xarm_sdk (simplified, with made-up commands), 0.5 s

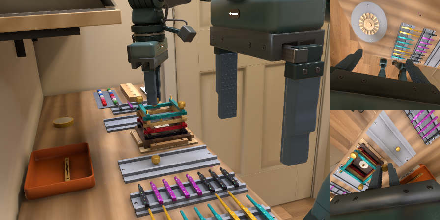R 543 -175 129, 0 0 -100, 51 86 0, 17. L 533 207 201, 0 0 -100, 0 -100 0, 110. Base. Camera 695 470 322, -25 -91 -32, -96 28 -6
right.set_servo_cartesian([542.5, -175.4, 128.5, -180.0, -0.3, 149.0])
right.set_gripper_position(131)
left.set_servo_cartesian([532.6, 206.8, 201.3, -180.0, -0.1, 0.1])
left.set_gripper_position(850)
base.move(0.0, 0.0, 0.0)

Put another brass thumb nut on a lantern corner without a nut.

right.set_servo_cartesian([550.0, -216.6, 117.5, -180.1, -0.2, 198.2])
right.set_gripper_position(71)
left.set_servo_cartesian([532.5, 206.8, 201.4, -180.0, -0.1, 0.1])
base.move(0.0, 0.1, 0.0)
